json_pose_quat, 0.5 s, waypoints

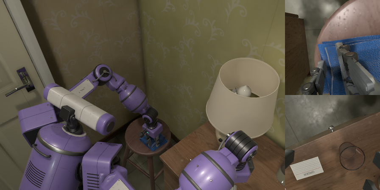R 333 -590 1004, -3 4 -100, 77 64 0, 128. L 589 -85 492, 0 -9 -100, 9 99 -9, 25. Camera -132 -687 1947, 50 46 -74, 62 -78 -7
{"right": {"position": [0.333, -0.590, 1.004], "rotation": [0.022, -0.427, -0.904, -0.012], "gripper": 0.128}, "left": {"position": [0.589, -0.085, 0.492], "rotation": [0.001, 0.043, 0.998, -0.043], "gripper": 0.025}}

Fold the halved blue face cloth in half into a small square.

{"left": {"position": [0.589, -0.082, 0.491], "rotation": [0.000, 0.043, 0.998, -0.042], "gripper": 0.008}}
